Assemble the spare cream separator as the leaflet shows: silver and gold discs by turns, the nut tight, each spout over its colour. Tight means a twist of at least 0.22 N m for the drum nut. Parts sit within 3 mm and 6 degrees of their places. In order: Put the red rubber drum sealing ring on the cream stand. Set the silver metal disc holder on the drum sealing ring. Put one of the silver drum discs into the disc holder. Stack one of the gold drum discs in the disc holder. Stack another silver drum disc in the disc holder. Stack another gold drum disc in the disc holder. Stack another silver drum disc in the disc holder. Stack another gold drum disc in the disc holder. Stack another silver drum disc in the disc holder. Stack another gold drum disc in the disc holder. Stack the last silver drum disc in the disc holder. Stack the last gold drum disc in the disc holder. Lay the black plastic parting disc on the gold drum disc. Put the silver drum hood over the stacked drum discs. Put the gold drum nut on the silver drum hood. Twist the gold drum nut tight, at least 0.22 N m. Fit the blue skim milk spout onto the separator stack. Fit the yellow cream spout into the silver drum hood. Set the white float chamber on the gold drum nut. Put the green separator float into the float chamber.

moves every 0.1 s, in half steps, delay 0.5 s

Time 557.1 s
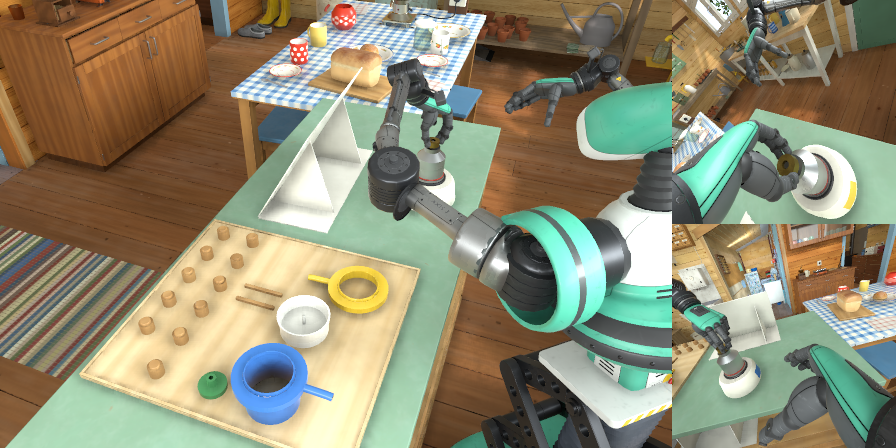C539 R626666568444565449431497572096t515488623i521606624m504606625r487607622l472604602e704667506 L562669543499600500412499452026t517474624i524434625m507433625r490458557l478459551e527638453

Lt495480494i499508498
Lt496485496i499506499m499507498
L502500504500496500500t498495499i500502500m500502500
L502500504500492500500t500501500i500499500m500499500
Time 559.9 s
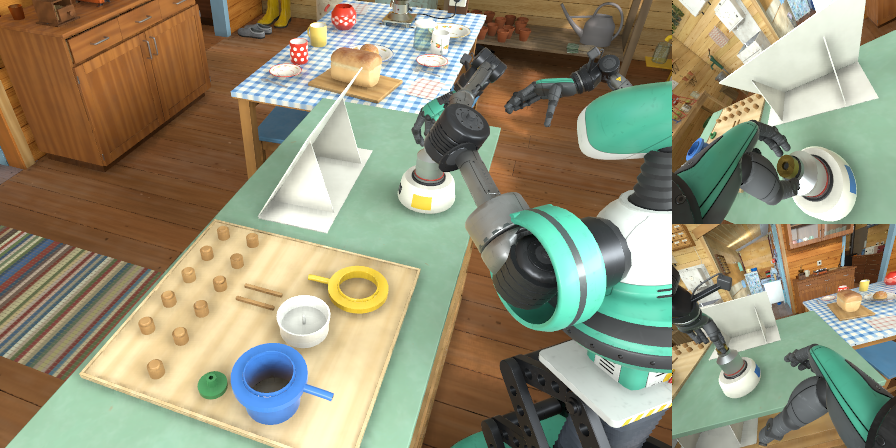C539 R626666568444565449431497572096t515488623i521606624m504606625r487607622l472604602e704667506 L562669544500600501599500512040t516481625i524425625m507426625r490460566l479461559e557624467

Lt499493500i500506500m500506500
L500500500500504500500t500488500i500511500m500512500
L500498500500516500500t500489500i500511500
L500498500500532500500t501495499i499500500m500501499
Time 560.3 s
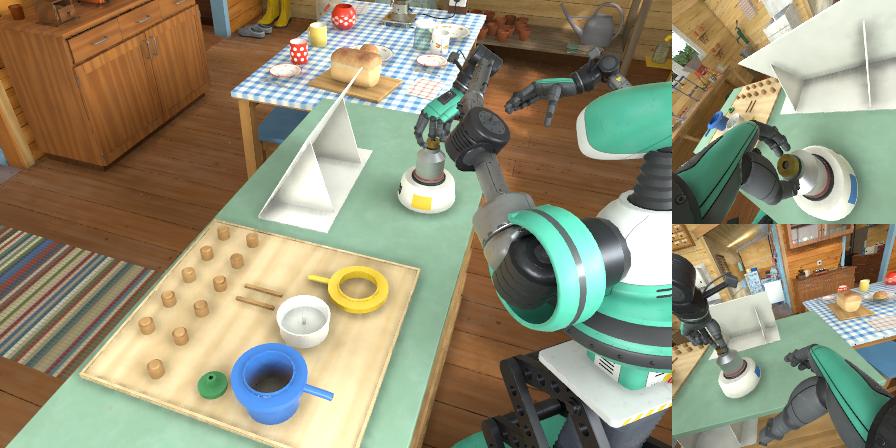C539 R626666568444565449431497572096t515488623i521606624m504606625r487607622l472604602e704667506 L562669544500600500593500538040t516481625i524425625m507426625r490460566l479461559e568627470

L500500500500560500500t501487496i499501499m499504497r500500497l500500498e420480471
L500500500500584500500t501485495i499502498m499505496l501500497
L498500500500600498500t500485495i499505498m500507497r500500497
L498498498500608498500t499484495i499506498m500508497r500500497l501499498
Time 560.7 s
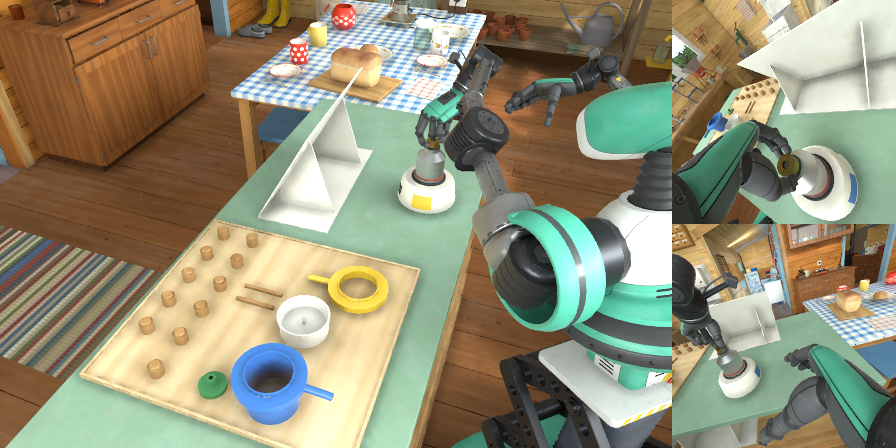C539 R626666568444565449431497572096t515488623i521606624m504606625r487607622l472604602e704667506 L562669544500600500593500536028t515475625i524433625m507432626r490460566l479461559e567627470

L498498498500612498500t499482494i499507498m500509497r500500497l500500498e404492436
L498498500500612498500t499481494r500500497l500500498
L498500500500612498500r500500497l500500498e420516437
L496500500502614498500l500499498
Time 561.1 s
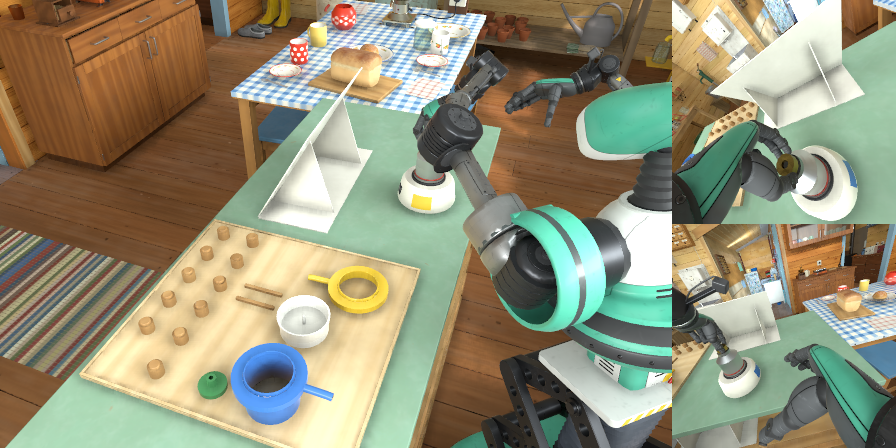C539 R626666568444565449431497572096t515488623i521606624m504606625r487607622l472604602e704667506 L562669544500600500599500490027t516473624i524432625m506432625r490460564l479461557e553623465

L496500500502612498500r500499497l500499498
L496500502500610498500e462538470
L496500502500608498500t498482495l500499498
L496500504502608498500r499499499
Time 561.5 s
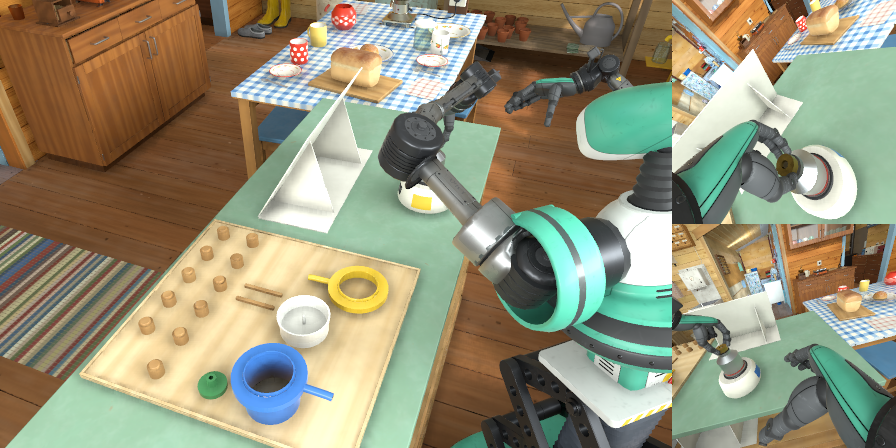C539 R626666568444565449431497572096t515488623i521606624m504606625r487607622l472604602e704667506 L563669544500600499563499423026t516474624i523433624m506432625r490460560l479460555e534622454

L496500504502608498500
L496500504500612498500
L498500504500608498500t498480494i500505499m500507498r500498499
L498500504500598498500
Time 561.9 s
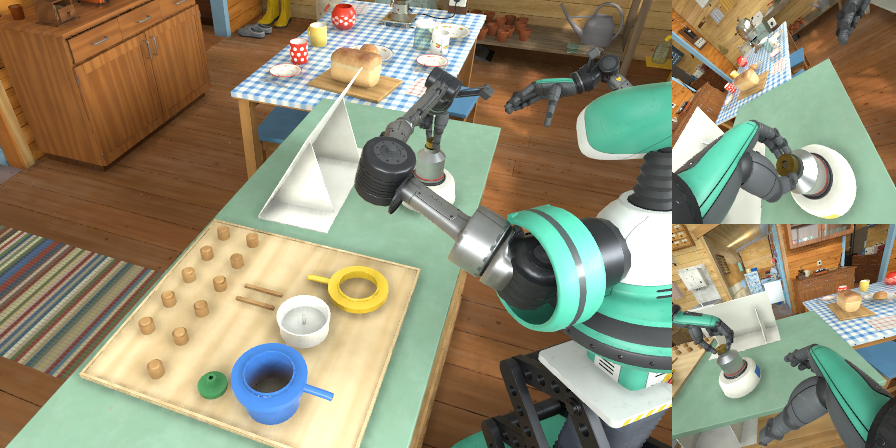C539 R626666568444565449431497572096t515488623i521606624m504606625r487607622l472604602e704667506 L563669543500600499499499400026t516474624i523433624m506432624r490459557l479459552e522628445

L498500504500586498500
L500500504500558498500t496481494m500508497
L502500504
hold
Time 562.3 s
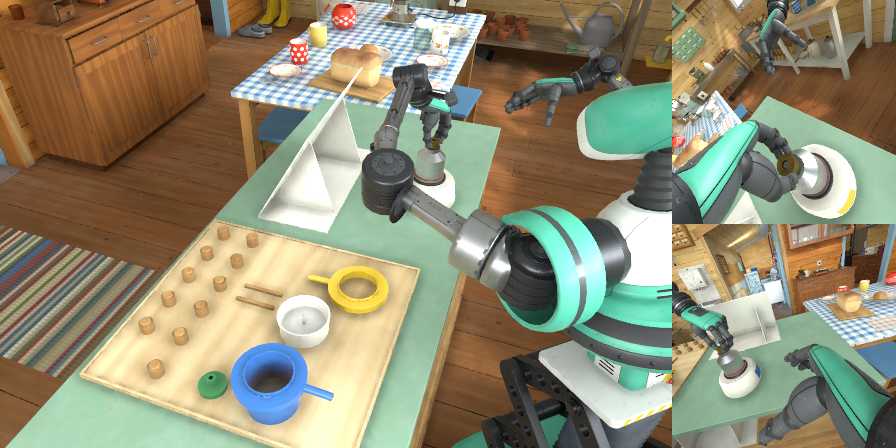C539 R626666568444565449431497572096t515488623i521606624m504606625r487607622l472604602e704667506 L562669543499600499423499436026t516474624i523433624m506433624r490458557l478458551e524637449

hold
L502500504500498500500t498490497i499504499m500505498
L502500504500494500500t500499500i500501500m500501500
L502500504500486500500t500501500i500499500m500499500e484494493
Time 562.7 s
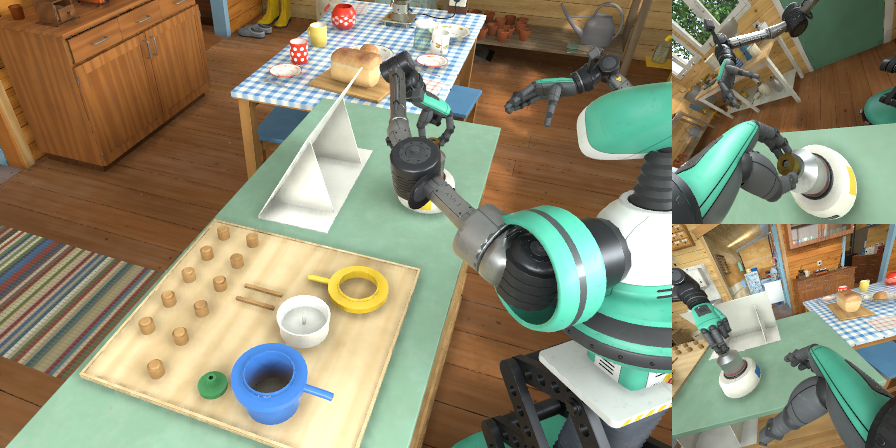C539 R626666568444565449431497572096t515488623i521606624m504606625r487607622l472604602e704667506 L562669543500600500402500480026t516473624i524433625m506432625r490457556l478458551e539638462

L500500504500476500500t500501500i500498500m500498500
L500500502500446500500t499501500i500497500m500497500
L500500500500414500500t499501500i500497500m500497500
L500500498500396500500t500502499i500497500m500497500e427486427
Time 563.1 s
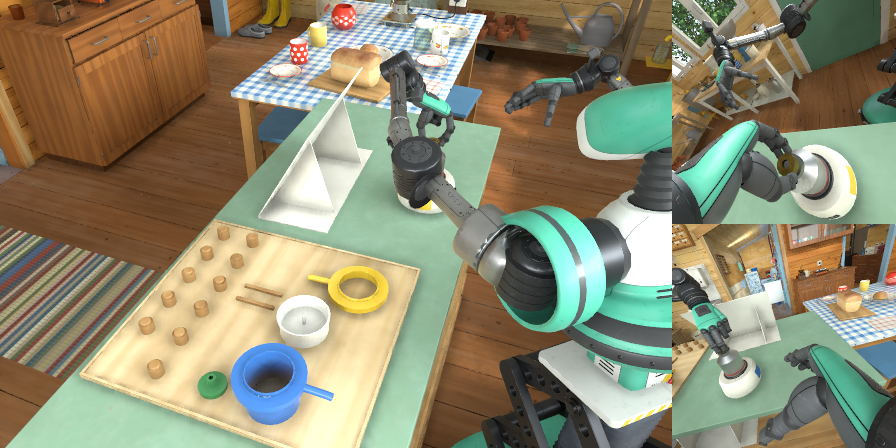C539 R626666568444565449431497572096t515488623i521606624m504606625r487607622l472604602e704667506 L562669543500600500402500481027t516474624i524433625m507432625r490457556l478458551e539638462

L500498498502392500500
L502498498502394500500
L502498500502396500500t500502500m500499500r500501502l500501502e490450473
L500500500502394500500t499501501i500499501r500502506l501503503
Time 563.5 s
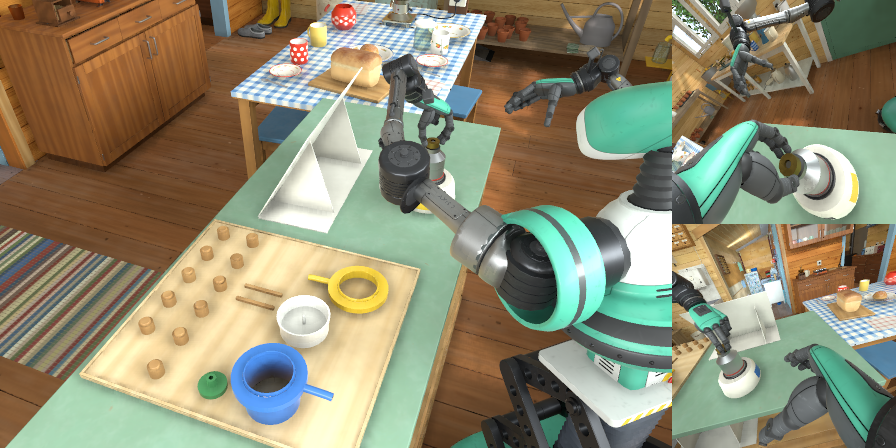C539 R626666569444565449431497572096t515488623i521606624m504606625r487607622l472604602e704667506 L562669544499600499411499455033t516478624i524430625m507429625r490457556l478458551e533638458

L500498500500390500500t499501501i499498501r500501504l501502505
L500498500500386500500r500503504l500501503
L500498500500384502500r500502504l500500502e559460544
L500498500500384502500l500500502
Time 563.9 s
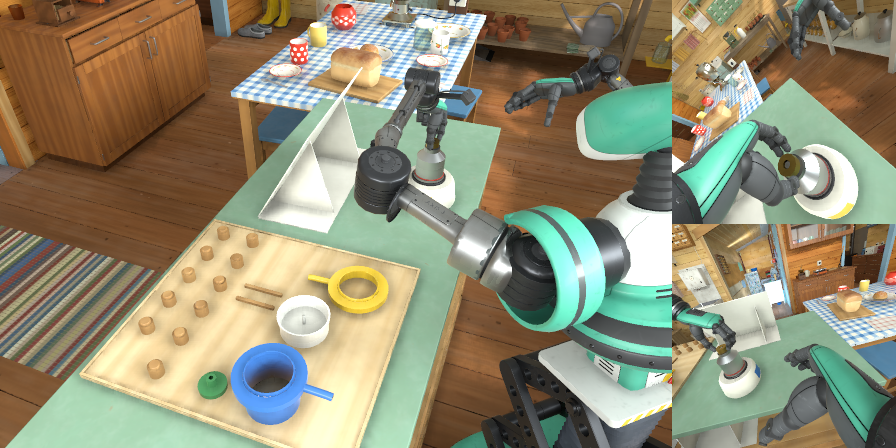C539 R626666568444565449431497572096t515488623i521606624m504606625r487607622l472604602e704667506 L562669544500600499458499409037t516479624i524428625m507427625r490457556l478458551e521633445

L500496500500386502500
L500498500498386502500r500500502l501500502e595496566
L500500500498384502500r500499501
L502498498498392502500r500499501l500500502
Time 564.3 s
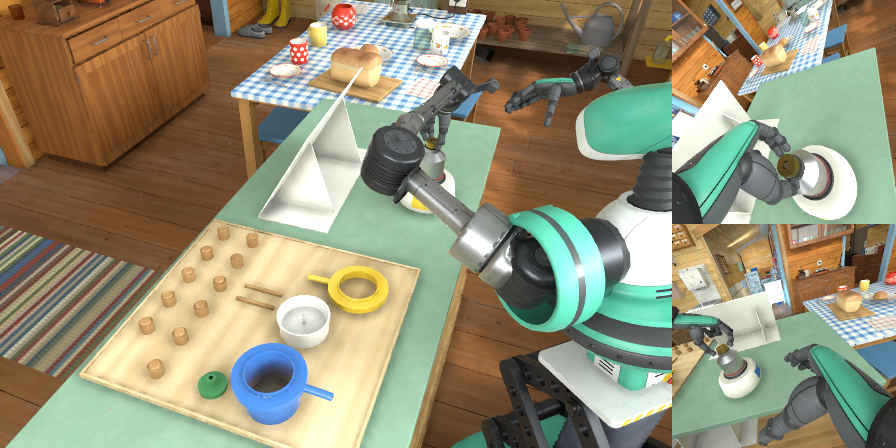C539 R626666568444565449431497572096t515488623i521606624m504606625r487607622l472604602e704667506 L562669544502600500542499409039t516480624i523426626m507426625r490460562l478461556e525624447

L504500496498406502500r500499501
L504500498498416500500l500500501
L502500498498440500500e586526528
L502500498498472500500
